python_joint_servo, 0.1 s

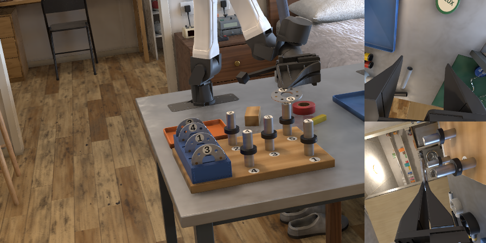R joints 45 5 151 -48 149 -73, 399 -195 119, 95 -26 -16, -14 7 -99, 2. L joints 10 24 74 82 86 10, 388 220 126, -1 -7 -100, 1 100 -7, 75. Camera 1521 -678 509, -92 20 -35, 24 96 -10
right.servo_j([0.791, 0.085, 2.633, -0.839, 2.604, -1.275])
right.gripper.move(0.002)
left.servo_j([0.180, 0.426, 1.292, 1.425, 1.499, 0.171])
left.gripper.move(0.075)

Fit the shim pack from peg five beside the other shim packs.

right.servo_j([0.792, 0.077, 2.633, -0.808, 2.605, -1.275])
right.gripper.move(0.000)
